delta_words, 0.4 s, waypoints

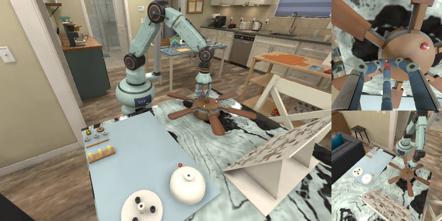R 228 461 845, 1 100 0, 11 0 -99, 13, tips 0 -13 147, 13 8 147, -12 8 147. Base. Camera 574, 0 57 82, 100 0 0

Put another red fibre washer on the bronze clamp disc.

R left 1 down 10 close 13t500507497i493495496m506497497 B500500500
